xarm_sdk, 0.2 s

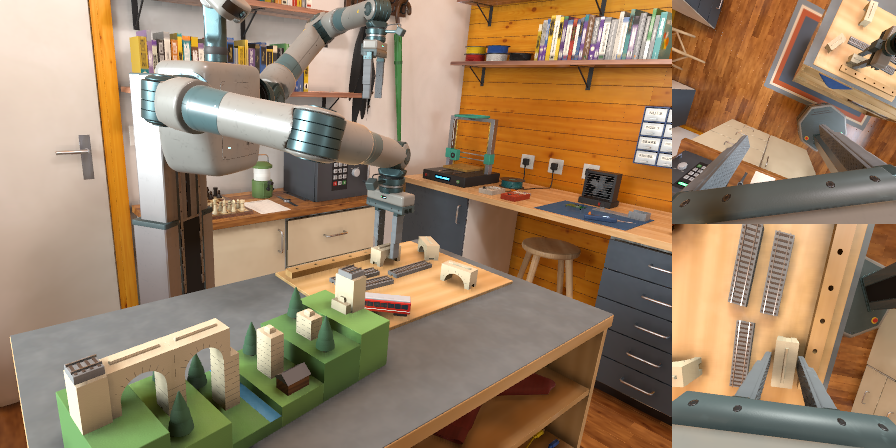R 565 9 40, 0 0 -100, -87 49 0, 47. L 388 401 435, 0 0 -100, 0 -100 0, 128. Base. Camera 835 -1153 470, -32 90 -29, 94 35 4
right.set_servo_cartesian([564.6, 8.7, 40.4, 180.0, 0.1, -119.6])
right.set_gripper_position(310)
left.set_servo_cartesian([387.6, 400.5, 434.9, 179.9, 0.0, 0.0])
left.set_gripper_position(850)
base.move(0.0, 0.0, 0.0)

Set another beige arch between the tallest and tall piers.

right.set_servo_cartesian([564.1, 8.8, 40.7, 180.0, 0.1, -119.6])
right.set_gripper_position(45)
left.set_servo_cartesian([387.7, 400.5, 434.9, 179.8, 0.0, 0.0])
base.move(-0.1, 0.0, 0.0)
